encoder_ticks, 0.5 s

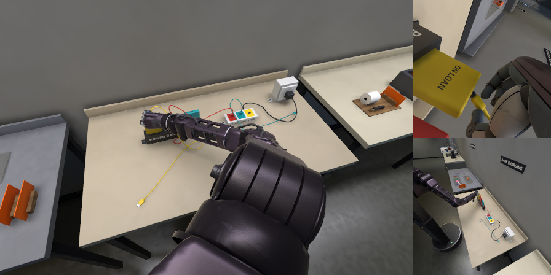R joints 4 46 -12 75 -34 3 2, 546 -440 140, 74 -59 -32, 62 79 0, 8, tips 14 25 91, 15 54 92, 5 37 62, -8 34 56, -18 33 50. Torso joints 804. Base. Head -61 53. Camera 86 -69 718, 29 -53 -80, -88 -48 0
2094,2572,1908,2897,1663,2083,2074,8,14,25,91,15,54,92,5,37,62,-8,34,56,-18,33,50,804,0,0,2048,1350,2648

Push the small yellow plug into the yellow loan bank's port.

2100,2571,1908,2886,1663,2091,2073,6,14,27,91,15,52,92,5,37,63,-8,34,55,-18,33,50,804,0,0,2048,1352,2648
